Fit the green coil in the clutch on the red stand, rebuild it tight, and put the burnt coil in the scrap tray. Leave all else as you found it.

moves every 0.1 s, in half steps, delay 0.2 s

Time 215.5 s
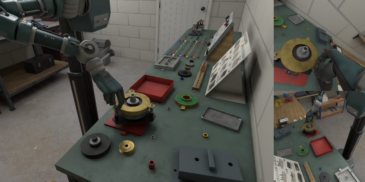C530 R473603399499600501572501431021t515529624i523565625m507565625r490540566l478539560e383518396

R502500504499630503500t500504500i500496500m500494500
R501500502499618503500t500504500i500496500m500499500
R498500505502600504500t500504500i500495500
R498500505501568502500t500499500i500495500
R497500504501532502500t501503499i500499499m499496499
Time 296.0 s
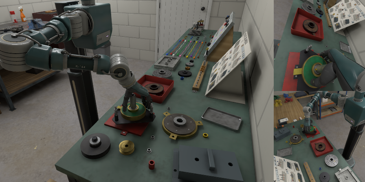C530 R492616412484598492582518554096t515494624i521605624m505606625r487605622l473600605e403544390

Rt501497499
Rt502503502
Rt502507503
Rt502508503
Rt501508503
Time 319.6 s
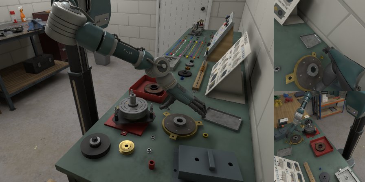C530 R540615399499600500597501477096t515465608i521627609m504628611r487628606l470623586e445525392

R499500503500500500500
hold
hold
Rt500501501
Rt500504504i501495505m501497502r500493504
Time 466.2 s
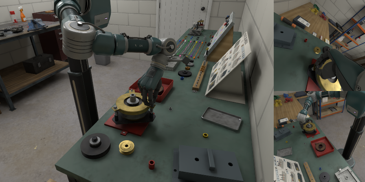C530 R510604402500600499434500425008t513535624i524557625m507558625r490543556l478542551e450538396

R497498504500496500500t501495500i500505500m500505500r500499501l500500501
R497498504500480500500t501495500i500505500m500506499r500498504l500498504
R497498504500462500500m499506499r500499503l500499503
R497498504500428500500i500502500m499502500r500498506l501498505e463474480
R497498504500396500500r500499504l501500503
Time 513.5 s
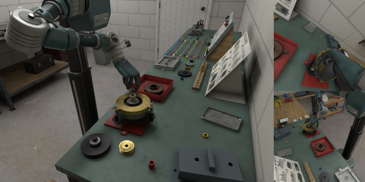C530 R489604432499600500584501446021t515529624i524564625m507565625r490540564l479538558e416529389

R499498503501422497500
R501498502502432499500
R501498502502436499500e489484501
R501498502502436499500
R501498502499438498500
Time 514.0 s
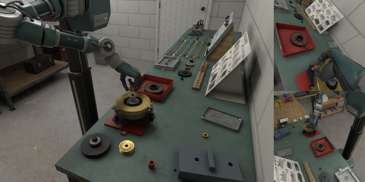C530 R489604431499600500598501518021t515529624i524565625m507565625r490540566l479539559e399522390

R499500503499438498500
R499500503500438500500
R499500503500430500500
R500498504500422500500e539514494
R499498507500416500500
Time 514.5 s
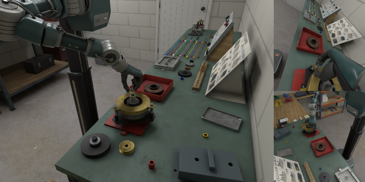C530 R489604431499600500575501566021t515529624i524565625m507565625r490540566l479539559e402520390

R499498507500402500500
R500498504500386500500
R502500504500374500500
R501500502500370500500
R499500503500370500500e612504514
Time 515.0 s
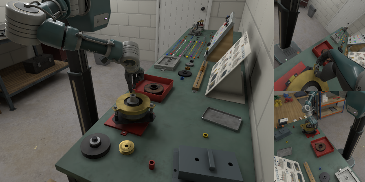C530 R489604431500600499502501600021t515529624i524565625m507565625r490540566l479539559e418523388

R497500504498372501500
R499498503498372501500e602494526
R499500503498370501500t500501500i500499500m500498500e592488528
R499500503497370499500t500504500i500496500m500495500
R497502504497372499500i500496500e561484524
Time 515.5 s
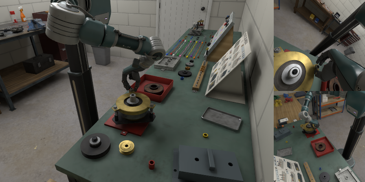C530 R489604432500600501411499546021t515529624i524565625m507565625r490540566l479539559e444525392

R498500501497394499500i500495500m500495500
R498498501497424499500t500503500i500495500m500495500
R498498501498458501500t500503500i500495500m500495500
Ri500499500m499500500
Rt500499500i500499499m500499499
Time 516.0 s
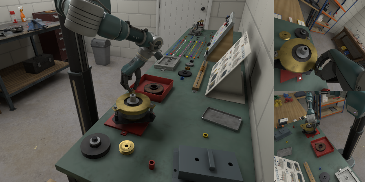C530 R489604432500600500408500461010t515533624i524558626m507558626r490540566l479539559e457521397

R502500504t500504499i499497499m500497498
Rt501509497i499494498m500493497r500500497l500501498
R499500503499508498500t501511496i499494498l501500497
R499500503499526498500t501511496i499494498m499492497r500500497l501500497
R499498503500554500500t500507498i499496499m499495498r500500497l501500497e482502491
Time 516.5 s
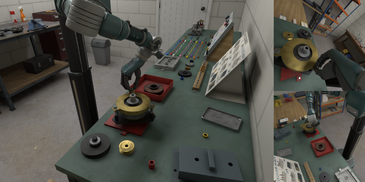C530 R489604432499600500409499458006t515535624i524556625m507557625r490541564l479539558e458521397

R499498503500588500500r500500497
R499498503500614500500r500500497l500500498
R499500503500626500500t501508498i499495498m500494498r500500497l500500498e434512474
R499500503502628499500
R499500503499628498500t501509497i499494498r500501498l500501498e409502473
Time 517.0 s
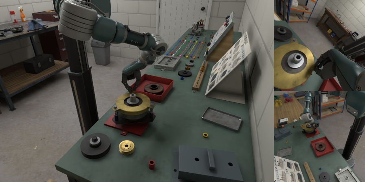C530 R489604431499600499403499523005t515536623i524556625m506556625r490540560l479539554e452523395

R499500503499628498500t501511497m500494497
R499500503500628500500t501510497r499501498e393494481
R498500501500628500500t501509497i498495498m500495497l500501499
R498500501500628500500t501510497r499501499
R499500503500622500500t501511496m499494497l500501499
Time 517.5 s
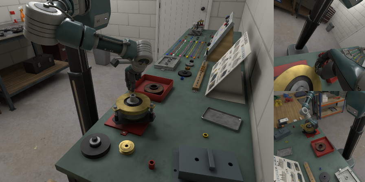C530 R489604431499600500477500597005t515536624i524555625m506556625r490541557l479540552e430524389

R497500504500606500500t501512496i498494498m499493497r500502499
R499500503497592499500i499493498
R499500503497582499500
R499500503500574500500
R500500504500566500500
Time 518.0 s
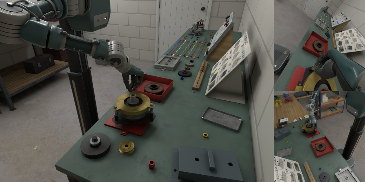C530 R489604431499600499565501576005t515536624i524555625m506556625r490543556l478541551e406522389

R500500504500564500500t502510497i498495498
R500500504500564500500t502508498m500495498
R497500504500564500500t502510497m500494498
R498500505500566500500t502511496m500494497
R500500504500566500500t502512496i498494498m500493497
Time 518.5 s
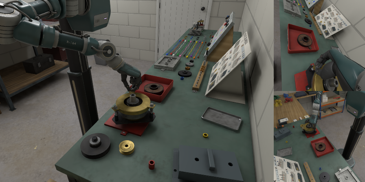C530 R489604431500600500596500528005t514536624i524555625m506556625r490543556l478541551e399522391

R500500504501574502500
R500500504501590502500t502513496i499493498e558524492
R500500504500606500500
R502500504498618501500
R502500504499624503500e634558506
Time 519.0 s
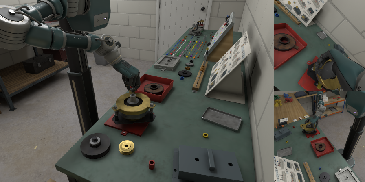C530 R489604432500600500593500463004t514536624i524555625m506556626r490543556l478541551e404526390

R502500504499628503500
R502500504498624501500t502510497i498496498m500494497
R500500504498600501500t501504499i500499499m500498499e579546526
R500500504501570502500t501500500i500501500m500501500e554512516
R499500503501536502500t501499500i500501500m500501500
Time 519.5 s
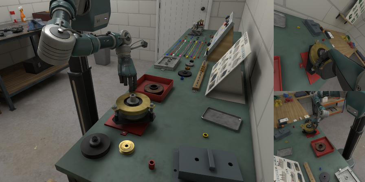C530 R489604432501600500514500401004t513536624i524554625m506556626r490543556l478541551e434541392

Rt501498500i500502500m500502500
R499498503t501497500i500503500m500503500
R499498503501496502500t501494500i500508500m500507500r500499501l500499501
R499498503500480500500i500510500m500507500r500499502l501498503
R499498503500458500500t501497500i499506500r500498506l500498505e477476489
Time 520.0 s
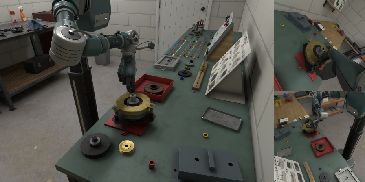C530 R489604432500600500492500400011t514533624i525558625m506559626r490543556l478541551e441543394

R496498502500424500500r500499504
R496498502500392500500m501500500r500499507l500500502
R496498502500374500500l500501503e374438475
R497498504499372498500r500499503
R497498504499378498500r500500502
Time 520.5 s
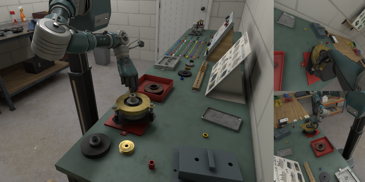C530 R489604432499600500549501413022t515529624i524565625m506565626r490541563l478539556e431536391

R497498504499384498500r500500501l501500501
R499498503502398499500
R501498502502416499500e444472508
R503498501502430499500l500499501
R503498501501434497500
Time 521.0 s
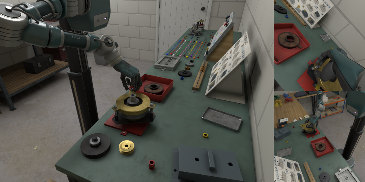C530 R488604432498600500600502492021t515529624i524565625m507565626r490540566l479540558e403524390

R500498500502436499500
R498500501502438499500
R499498503499438498500
R499500503499438498500
R499500503500434500500
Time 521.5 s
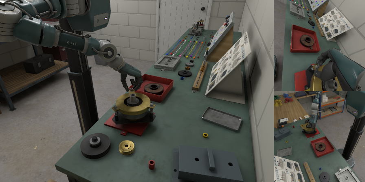C530 R489604431499600500589501545021t515529624i524565625m507565626r490540566l478539559e400521390

R502498504500426500500
R501498506500418500500e548518494
R501498506500406500500
R498500505500390500500
R499498503500378500500
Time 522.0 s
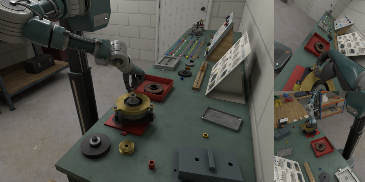C530 R489604431499600499546501589021t515529624i524565625m507565626r490540566l478539559e408522389

R500500504500372500500e616506505
R500500504500370500500
R499498503498370501500
R499500503498370501500e601502524
R499500503498370501500e595486527
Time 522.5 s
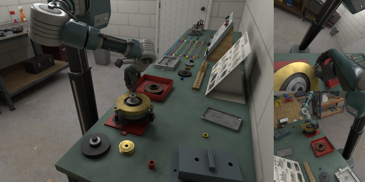C530 R489604432500600501445500583021t515529624i524565625m507565626r490540566l478539559e433525389

R498500501497370499500e582478527
R498498501497370499500
R498498501497386499500t500504500i500496500m500494499
R498500501497416499500e532490515
R498500501497450499500i500495500m500495500
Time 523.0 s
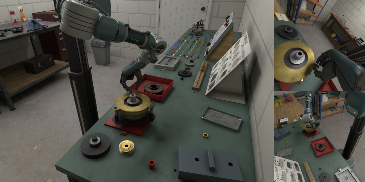C530 R489604432500600501401500488021t515529624i524565625m507565626r490540566l478539559e454523395

R499500503498478501500t500503500i500495500m500496500
R499502503t500503500i500495500m500496500
Rt500503500i500495500m500495500
R499500503499500498500t500504500i500501500m499500500
Rt500503499i499498499m499499499
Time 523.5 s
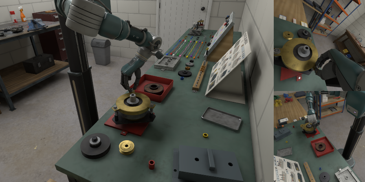C530 R489604432499600500409499458009t515534624i524558626m507557625r490540566l478539559e458521397

Rt501508497i499495498m499497498r500500498l501500498
R499500503500504500500t502512496i498491497m500493497r500500497
R499500503500520500500l501501497
R499500503500544500500t502512496m500493497r500500497
R499500503500578500500r500500497l501500498e474510488
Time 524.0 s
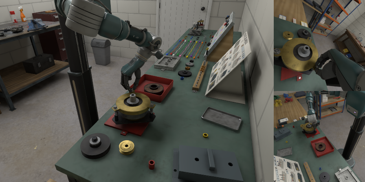C530 R489604432500600500409500459006t515536624i524557625m506556625r490540564l479539557e458521397

R501500502500608500500r500500497l500500498
R501498502500624500500r500500497l500500498e442512477
R498498501500628500500
R498500501500628500500r500501497l500501498e413502473
R496500502500628500500
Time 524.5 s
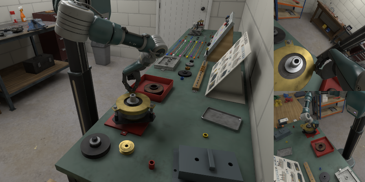C530 R489604432499600500407500538006t515536624i523558625m506556625r490540560l479540554e450524394

R497498504499628498500
R497498504499628498500r500501498l500501498e381494485
R497500504499628498500
R497500504500626500500
R497498504500612500500t501512496r499501499
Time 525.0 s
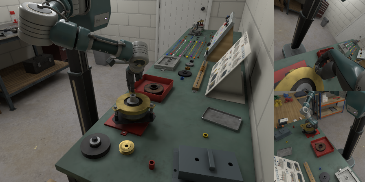C530 R489604431499600500493500600006t515536624i523557625m506556625r490541557l478541551e426524388

R497498504499596498500
R497500504499584498500
R497500504499576498500
R498500505500568500500
R498500505500564500500
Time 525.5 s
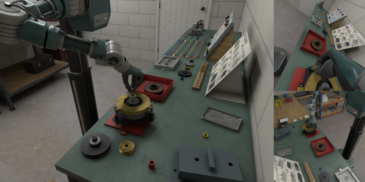C530 R489604431499600500573500569006t514536624i523557625m506556625r490542556l478542551e404522389

R498500505500562500500
R498500505500564500500
R498500505501566502500
R498500505501566502500
R500500504498568501500
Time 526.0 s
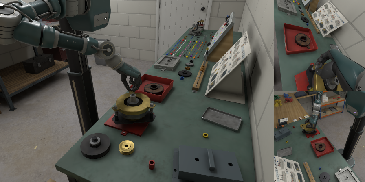C530 R489604431500600500598500520006t514536624i523557625m506556625r490542556l478542551e398523391

R500500504498582501500e547522492
R500500504500598500500
R500500504500612500500
R502500504500622500500e628556502
R502500504499628503500
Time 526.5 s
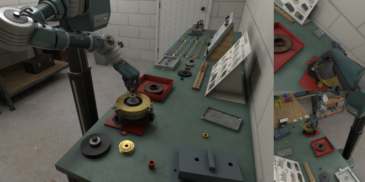C530 R489604432500600501588500452006t514536624i523557625m506556625r490542556l478542551e407528389

R502500504499628503500t503511497r500501500
R500498504499610503500t502506499i500497499m500497499
R500498504499582503500t501501500i500501500m500501500r500499500e566526521
R500498504499548503500t501500500i500502500m500501500r500499500e545496509
Rt501499500i500502500m500502500
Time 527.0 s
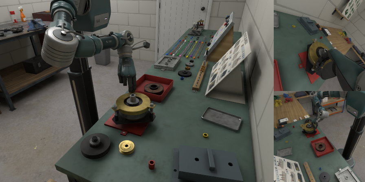C530 R489604432501600500506500400006t513535624i524556625m506556625r490543556l478542551e435543393

Rt501498499i500503500m500502499
R499498503t501497499i500504500m500503499
R499496503500488500500t501495500i500506500m500507500r500498502l500499501
R499496503500470500500r500499506l500498505
R497498504500436500500t501498501m500504501r500499505l500499504
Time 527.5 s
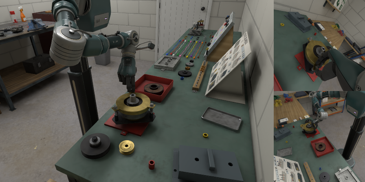C530 R489604432500600500492500400014t514532623i523561625m506560624r490542556l478542551e441542394

R497498504500402500500l500500505e422450473
R496498502500380500500r500500502l501499504
R496498502500372500500r500500502l501499504
R496498502500374500500r500500502
R497498504499380498500r500500502
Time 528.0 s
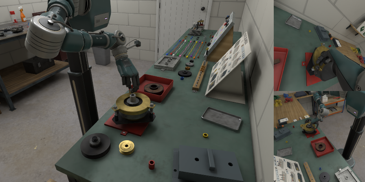C530 R489604432499600500560501420021t515529624i523565625m506565626r490540562l478539558e428534390

R499498503501392497500r500500502e404452509
R499498503501410497500r500500502
R501496502502426499500
R499500503502434499500
R501498502502436499500
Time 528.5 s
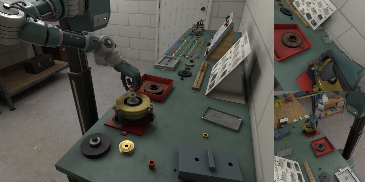C530 R489604432499600499600501499021t515529624i523565625m506565626r490540565l479539559e402523390

R500498500501436497500
R501498502499438498500
R499500503500438500500
R500500504500436500500
R500500504500426500500
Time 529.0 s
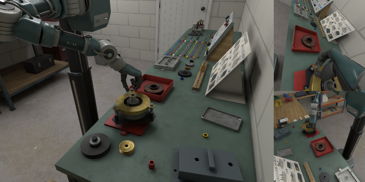C530 R489604431499600500586501551021t515529624i523565625m506565626r490540566l479539559e400520390

R500498504500418500500
R500498504500408500500
R500498504500394500500
R500500504500380500500
R500500504500372500500
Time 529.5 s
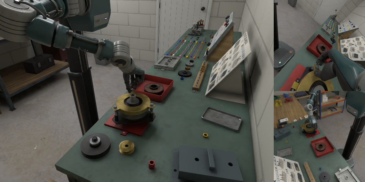C530 R489604431499600499534501594021t515529624i523565625m506565626r490540566l479539559e411521388

R500500504500370500500
R498498505500370500500e609506518
R497498504498372501500
R498500501498372501500e595492527
R499500503498370501500e587480528
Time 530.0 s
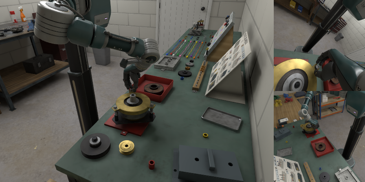C530 R489604432500600501432500574021t515529624i523565625m506565626r490540566l479539559e437524390

R499500503497370499500
R499500503497380499500t500504500i500497500m500496500e556480524
R498500501497406499500t500505500i500496500m500494500
R498500501497438499500t500505500i500496500
R499502503498470501500t500505500i500495500m500494500
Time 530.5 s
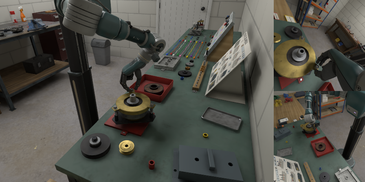C530 R489604432500600500403500477018t515531624i524564625m506563626r490540566l479539559e456520396

R499502503t500505500i500495500m500494500
R499502503500498500500t500499500i500495500m500494500
Rt500502499i500499500m500498499
Rt501508498i499498499m500497498r500500499
Rt501515496i499496498m500495497r500500497l501500497
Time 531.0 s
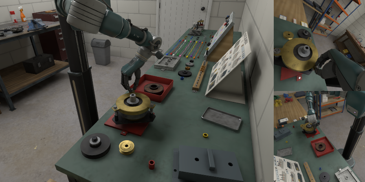C530 R489604432499600500410499457008t515534625i524558626m506556627r490540566l479539559e459519398

Rt502517495i499494498m499493497
Rr500500497
R498500501500506500500i499493498m499492497r500500497l501500497
R498500501500524500500
R498500501500552500500r500500497
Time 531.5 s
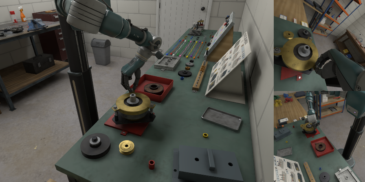C530 R489604432500600500410500457005t515536624i524558625m506556626r490540562l479539556e459519398

R498500501498586501500r500501497l500500498e471506485
R498500501498614501500
R498500501500628500500
R497500499500630500500i498493497m500495497r500501498l500501499e419512471
R496500502500630500500
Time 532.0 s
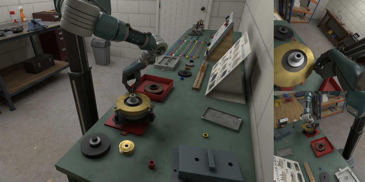C530 R489604432499600499402499520004t514537624i524557625m505555625r490541558l479539553e454521395

R496500502500630500500e401500475
R495500503500630500500t504515495r499501499l500501499
R495500504500630500500
R495500504500630500500e378494493
R495500504500626500500
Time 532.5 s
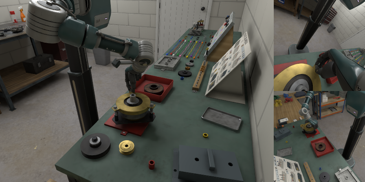C530 R489604431499600500474500597005t514536624i524557625m505555625r490542556l478541552e432522389

R496500506500610500500
R496500506500594500500
R498500505500584500500
R498500505500574500500
R499500507502566499500
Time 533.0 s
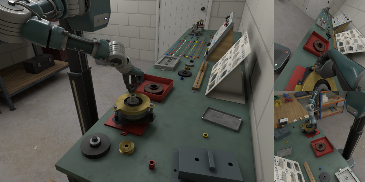C530 R489605431499600499563501577005t514537624i524557625m505555625r490542556l478541551e407521389

R499500507502562499500
R499500507500562500500
R499500507500564500500
R499500507500566500500
R499500507500566500500
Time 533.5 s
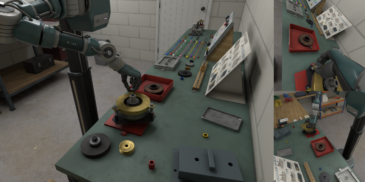C530 R488605431499600500595501531005t514537624i524557625m505555625r490542556l478541551e399522390

R502500508500568500500
R502500508500582500500
R502500508499598498500e574528488
R504500507499612498500
R503500505500620500500i498492497m501495498r500501499l500501500
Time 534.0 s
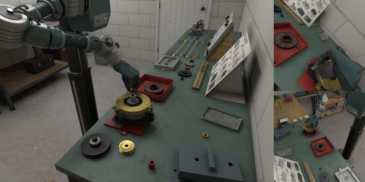C530 R488605431499600500595501469005t514537624i524557625m505555625r490542556l478541551e404525390

R504500505500626500500e634558515
R504500505500630500500t507515495
R504500505498612501500t503507498i499496499m500498499
R504498505498584501500t499500500i500501500m499501500r500499500l500499500e560536522
R504498503499548498500t499499500i500501500m499501500
